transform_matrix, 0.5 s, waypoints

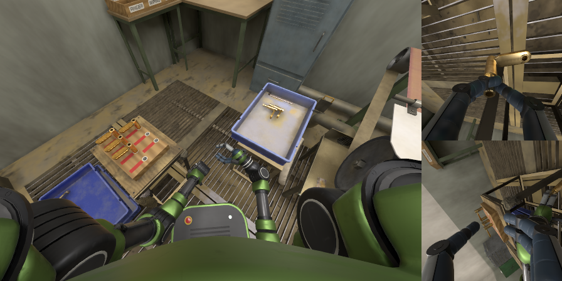R 449 -73 607, 52 79 -32, -45 -6 -89, 40, tips 0 -29 146, 12 28 146, -12 28 146. L 442 93 298, 41 3 -91, -51 83 -20, 0, tips 0 11 144, 12 7 140, -12 -15 146. Base. Head -4 58. Camera 101 -5 1284, 53 -4 -85, -7 -100 0
right matrix: 0.727 -0.450 0.519 0.449 -0.605 -0.062 0.794 -0.073 -0.325 -0.891 -0.317 0.607; gripper: 0.040; thumb: 0.000 -0.029 0.146; index: 0.012 0.028 0.146; middle: -0.012 0.028 0.146
left matrix: -0.756 -0.514 0.406 0.442 -0.552 0.834 0.029 0.093 -0.353 -0.202 -0.913 0.298; gripper: 0.000; thumb: 0.000 0.011 0.144; index: 0.012 0.007 0.140; middle: -0.012 -0.015 0.146
base: 0.000 0.000 0.000
head: -0.070 1.012

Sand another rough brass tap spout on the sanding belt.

left matrix: -0.755 -0.514 0.407 0.442 -0.551 0.834 0.029 0.092 -0.354 -0.202 -0.913 0.299; thumb: 0.000 -0.015 0.130; index: 0.012 0.016 0.135; middle: -0.012 0.017 0.129
head: -0.071 1.012
